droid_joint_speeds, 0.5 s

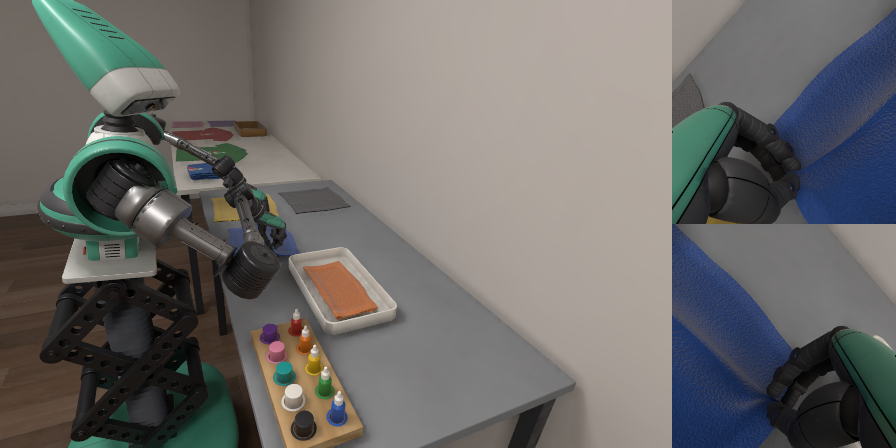R joints 58 29 -77 122 23 -91 72, 402 20 863, -1 0 -100, 98 18 -1, 1, tips 16 42 122, 24 59 125, 6 57 125, -10 43 56, -22 42 51. L joints 71 84 -87 134 42 -48 53, 409 233 863, 0 -1 -100, -97 24 -1, 0, tips 17 -45 121, 23 -60 125, 7 -56 124, -10 -43 56, -22 -42 51. Torso joints 255. Base. Camera 116 -1014 1446, 40 81 -43, 90 -42 5

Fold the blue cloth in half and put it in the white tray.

[0.13, -0.03, 0.19, 0.06, 0.22, -0.18, -0.09, 1.00, 0.001, 0.002, -0.001, 0.000, 0.000, 0.000, 0.000, 0.000, 0.000, 0.000, 0.000, 0.000, 0.000, 0.000, 0.000, 0.16, 0.04, 0.19, 0.06, 0.38, -0.19, -0.18, 1.00, 0.001, -0.002, -0.001, 0.000, 0.000, 0.000, 0.000, 0.003, 0.001, 0.000, 0.000, 0.000, 0.000, 0.000, 0.000, 0.000, 0.000, 0.000, 0.000]
